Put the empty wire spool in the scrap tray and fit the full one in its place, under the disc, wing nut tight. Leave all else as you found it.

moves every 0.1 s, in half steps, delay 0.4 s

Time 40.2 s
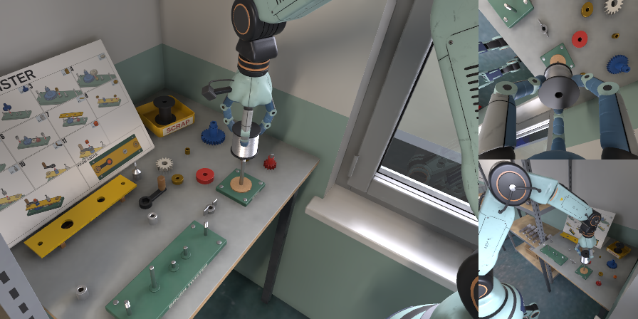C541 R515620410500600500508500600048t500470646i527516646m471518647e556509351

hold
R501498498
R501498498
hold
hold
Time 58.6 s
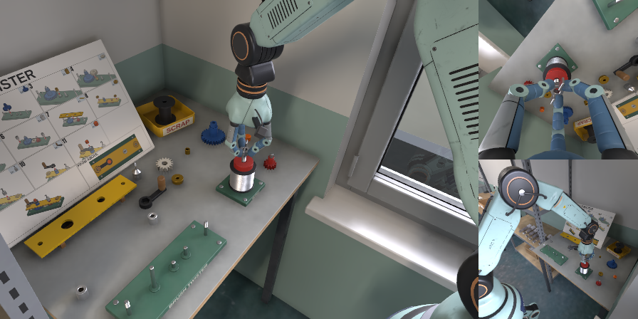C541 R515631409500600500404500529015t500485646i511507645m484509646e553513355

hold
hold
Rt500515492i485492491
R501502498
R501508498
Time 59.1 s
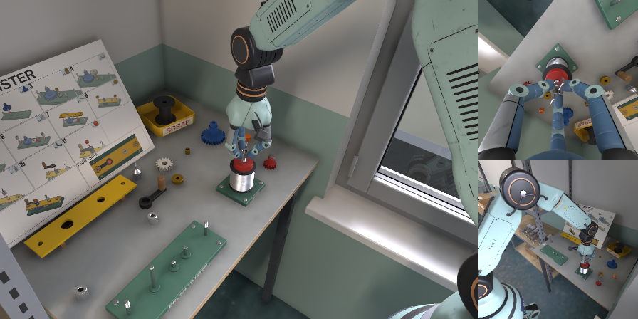C541 R515633409500600500404500529015t500485646i510507645m484509646e553514355

R500514500
R498514499
R498510499500506500500
R498504499500544500500
R498500499498586501500
R500500500498608501500
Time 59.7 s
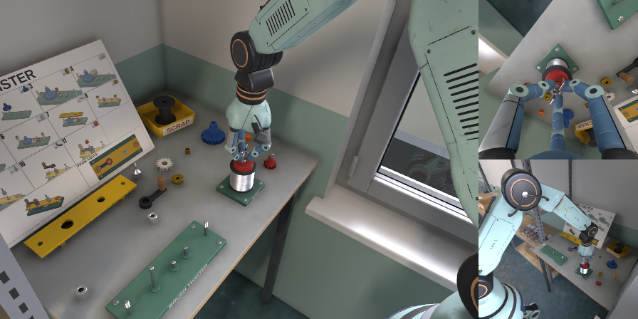C541 R515635409500600500404500529015t500485646i510507645m483509646e552515356

R501500498498604499500
R501500498500566500500
hold
R501500496500506500500
hold
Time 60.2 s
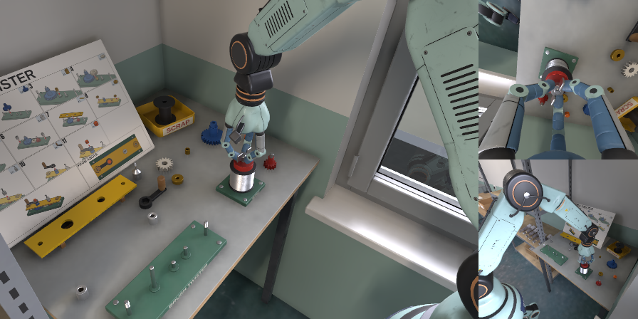C541 R514636410500600500439500579015t500486646i510507646m484510646e552515357

hold
Rt499510495i488493493m513489492
R501498496t500503499i496497498m505496498
Rt500499500i501500500m499500500
Rt500497500i503501500m498501500
Rt500495500i504502500m496501500
Rt500483500i518509499m485507499
Ri521510499m483507499
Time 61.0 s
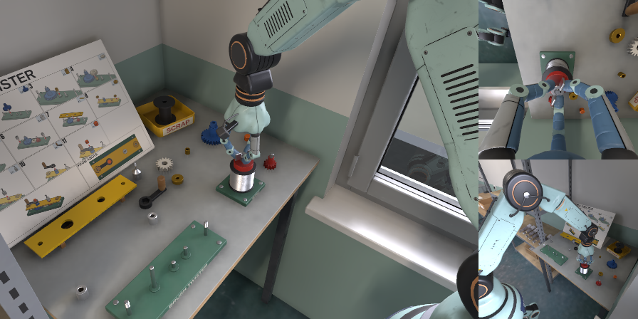C541 R514636410500600501456499590016t500485646i511508646m483511647e552515356

Rt500489500i514507500m484506499
Ri505502501m497501501
R501496502t500498501i499499501m504498501
R503488505
R493484508
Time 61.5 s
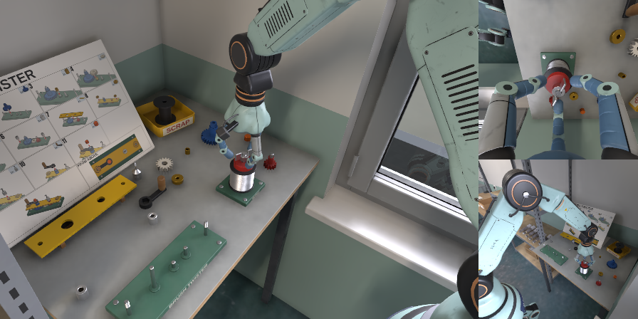C541 R514635409500600500456500590051t500469646i528517646m469518646e552515356

R469490512
R453498517
R457500531
R475500541
R499500546
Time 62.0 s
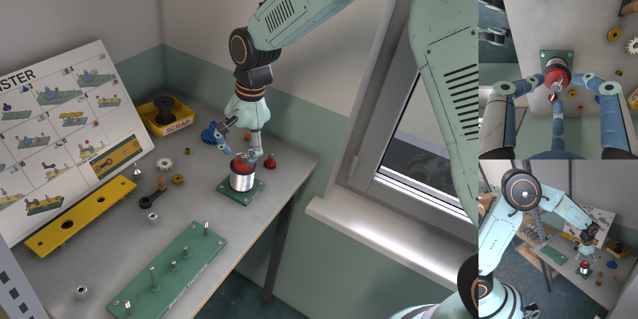C541 R512633411500600500456500590052t500466647i529517647m470517647e551515356

R518502543
R537502530t500503499
R546500512
R547500489t500503499
R535502467500500500500
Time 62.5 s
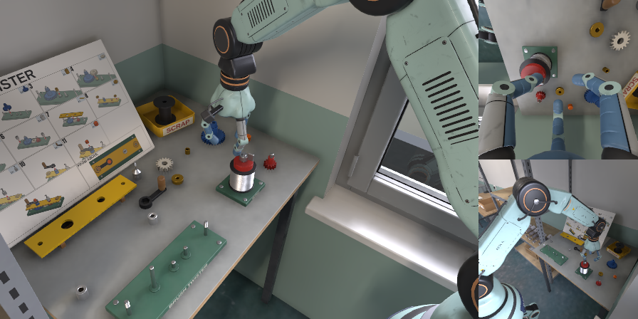C541 R508633421500600500456500590053t500464647i529517647m470517647e549521362

R516502455
R493502454t500496501
R472500462t500495501
R456500478500502500500t500495501
R453500502
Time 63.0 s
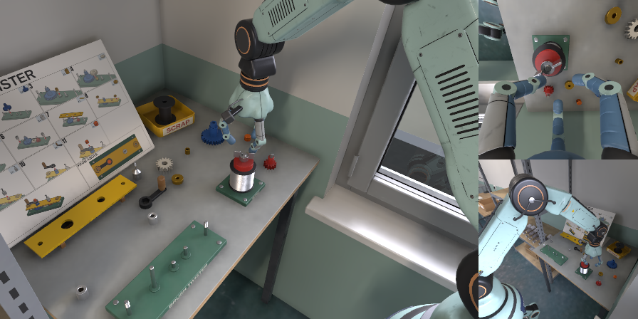C541 R517633418500600500456500590049t500470645i529517647m470517647e553518361

R459500523
R475500541
R496500547t500502500
R520502544t500503500
R537502528t500504500
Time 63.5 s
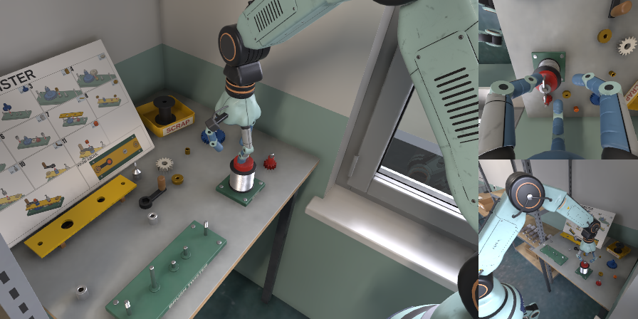C541 R507633414500600500457500590054t500463647i529517647m470517647e549518358

R548502508t500504499
R547500489500500500500t500504499
R537502467
R518502455t500498501
R491502453t500496501
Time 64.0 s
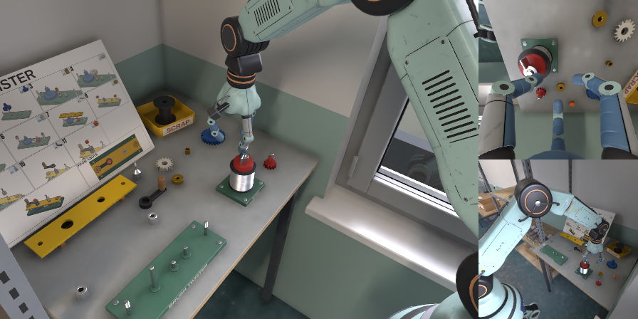C541 R511633422500600500457500590052t500465647i529517647m470517647e550521362

R472500462t500495501
R456500480500502500500t500495501
R453500502t500496501
R461500524
R478502539
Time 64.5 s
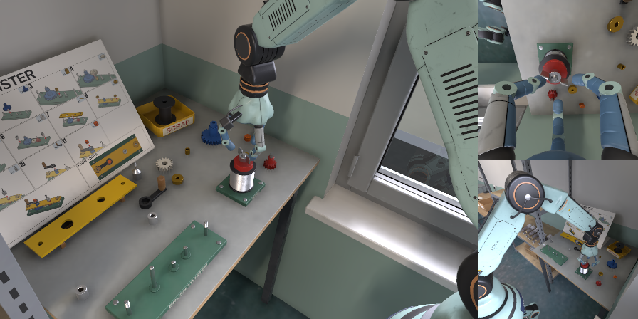C541 R514634413500600500457500590051t500468646i529517647m470517647e552516357

R498500548t500502500
R518500543t500504499
R537502528t500505499
R547502510
R548500487t500504499
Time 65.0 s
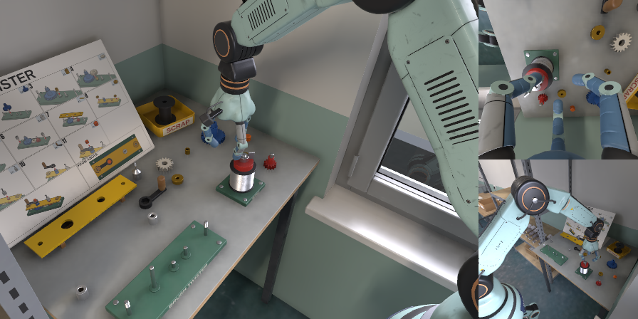C541 R506634417500600500458500591055t500462647i529517647m470517647e548520360

R537502467500500500500
R516502455t500498501
R493502454t500496501
R471500464t500495501
R456500480t500495501
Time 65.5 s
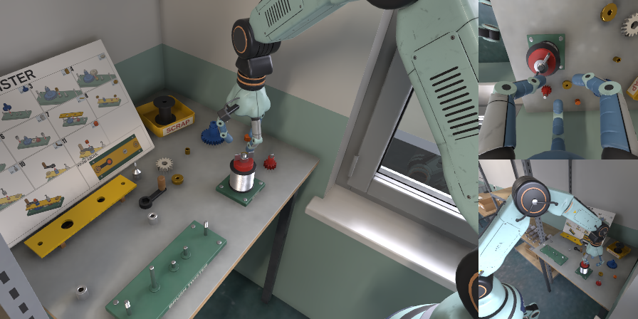C541 R516634420499600500458500591049t500470646i529517647m470517647e552519362

R453500502500502500500t500496501
R461500524
R479502542
R498500548t500502500
R521500542t500503499
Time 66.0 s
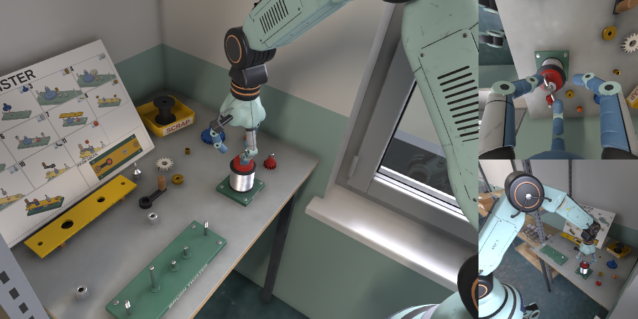C541 R511634412500600500458500591053t500465647i529517647m470517647e551516357

R539502529500500500500t500504499
R548502508t500504499
R547500489t500504499
R535502467500500500500
R514502454t500498501
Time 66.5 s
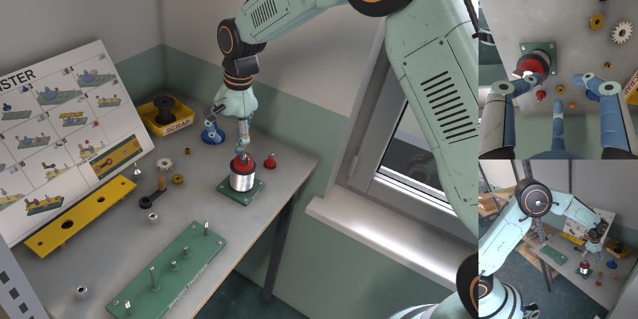C541 R509634422500600500459500591054t500463647i529517647m470517647e549522362

R490502451t500496502
R479502460t500495502
R483504472t500495501
R497506482
R505506489t500499500
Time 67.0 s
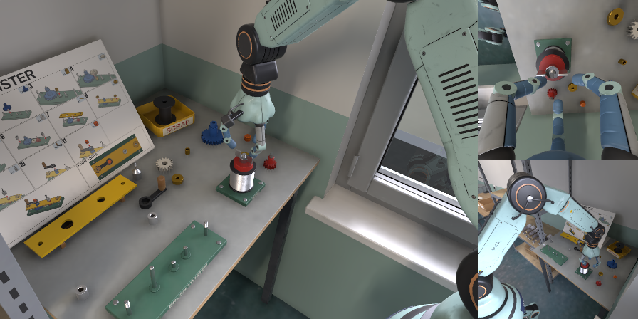C541 R517634415499600500460499592049t500470646i529517647m470517647e553517360

R508504494t500501500
R504502499
hold
hold
R498502499500490500500t500505500i497498500m503498500
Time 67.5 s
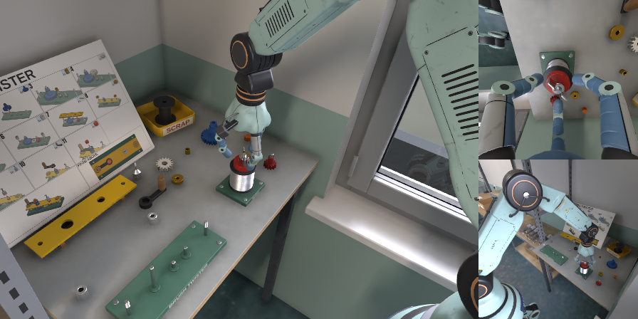C541 R515636409499600500460500592053t500465647i529517647m471517647e552515356

R498502499501480498500t500513500i490494500m511494500
R498502501501476498500t500513500i490494500m511494500
R498500501500476500500t500513500i489494500m511494500
R499500502500484500500t500511500i489494500m511493500
R500500500500502500500t500507499i495497500m505497500
R498500499500540500500t500503499i495497500m500500499
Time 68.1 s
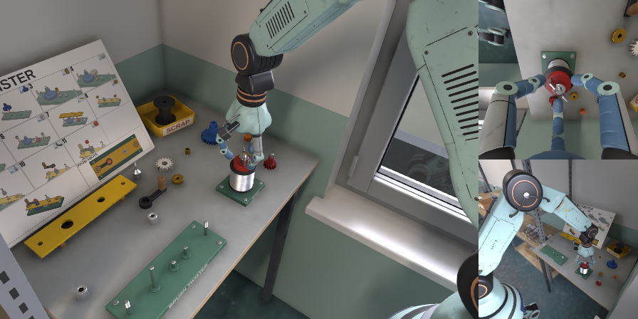C541 R515636409500600500453500588043t500471647i526515647m474515647e552515357

R498500499500576500500t500508496i492495495m510494494
R498500499499594502500t500518491i480488487m523487486
R498500499499596502500t500525485i473484479m530483479
R500500500499598502500t500526484i469482475m533481475
R500500500498596499500t500526484i468484475m534480474
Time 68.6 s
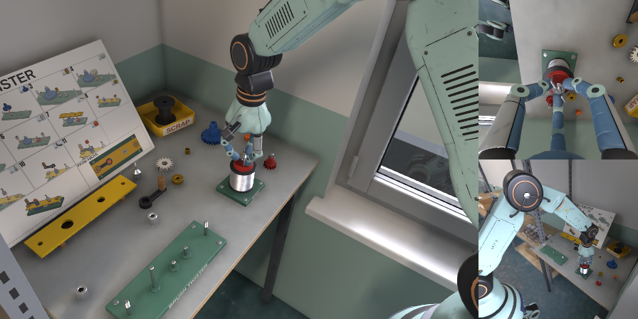C541 R515636410500600500461500592019t500483648i514508648m483510648e552515357

R498502499498596499500t500524484m531482475
R498504499498598499500i467486475m530482475
R498504499499596502500t500520486i468487475m529482476
R498504499499596502500t500519487i468488476m527482477
R498504501498582501500t500519488i468489478m525482479
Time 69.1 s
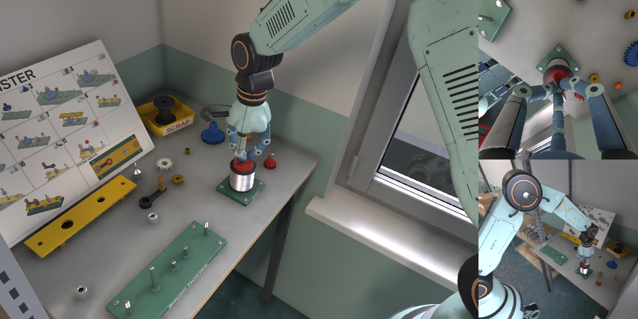C541 R515635410500600500547500588008t500492644i514503645m489507645e552515357

R497504503498562499500t500518488
R496504505500536500500t500517489i466493479m520481481
R498504508500514500500t500516490i466494481m517482483
Ri467495481m516482484
Rt500514491i468496482m515482485
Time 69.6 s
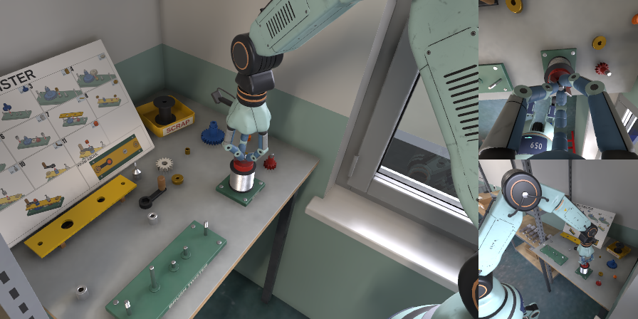C541 R515635409500600500595500532009t500492644i519499646m495510644e552515356

R499504510498504499500i468496483m514483486
R499504510498524499500t500513492i469497484
R499504510500546500500
R499504510499558502500m513484487
R501504511499556502500
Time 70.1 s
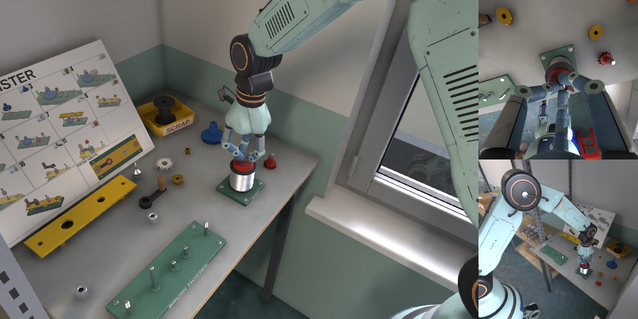C541 R515636408500600500599500516010t500493643i520497645m497511643e552515356

R503504511498536499500
hold
hold
R506502514500486500500t500510494i470498486m511487490
R506502514500468500500t500496500i481504493m499494498
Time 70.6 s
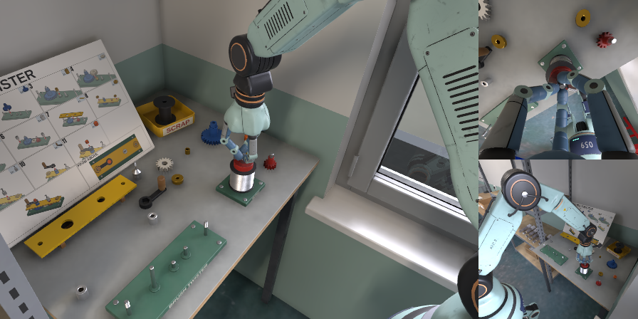C541 R514636408500600501597500475009t500494643i521494645m499509642e552515356

R504502514500448500500t500470505i507519502m472509505
R503502511500438500500t500455505i529531503m456521505
R501500511500448500500t500448503i535534502m456522503
R500498506500466500500t500462498i528525499
R500478500500484500500t500486498i511511498
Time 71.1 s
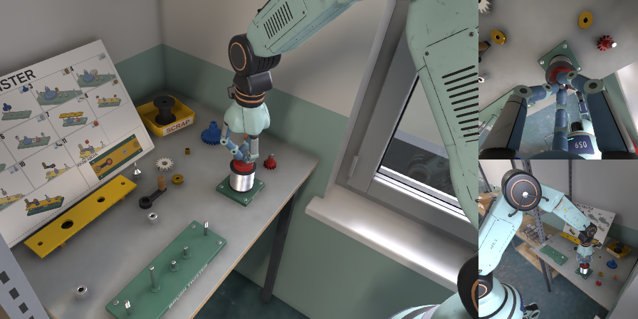C541 R515636408500600500600500496012t500490643i520495644m493508643e552515356

R501456498502494501500t500499500m495502499
R503454497512498508500i499500500
R503464497523500515500
R503466497528500519500t500501500
R504466495530500519500
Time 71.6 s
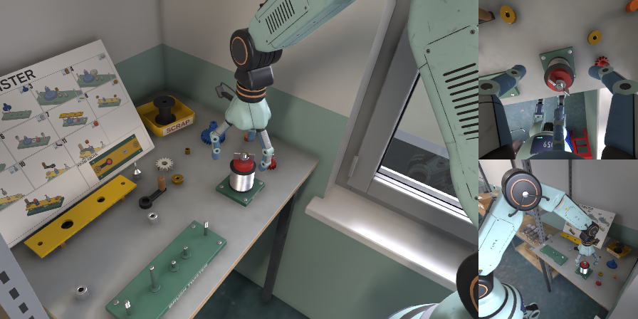C541 R515632410500600500597500524106t500437646i553531646m450529647e552514356

R504464495531500522500
R504464495531500522500
R506464495532500520500
R504466493532498520500
R504466493531498522500
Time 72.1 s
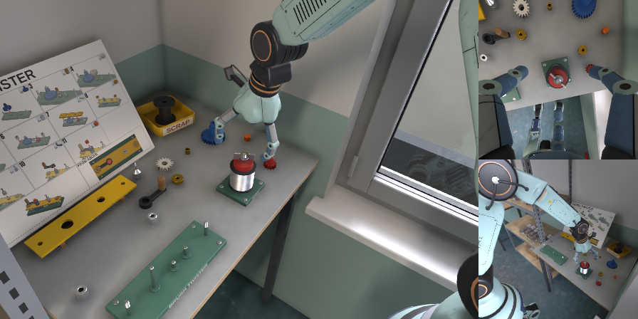C541 R515621409483595525596511526104t500440647i552530646m449530646e562502342

R506466494531500522500
R506466494530500519500
R506472494524500516500
R503484497514500508500
hold
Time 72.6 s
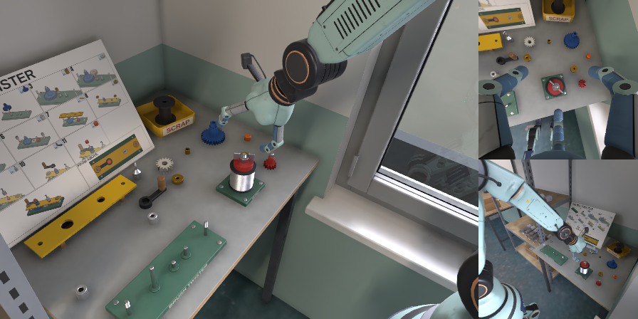C541 R515612408466581548593520531104t500440647i552530646m449530646e568496333

hold
hold
hold
hold
hold
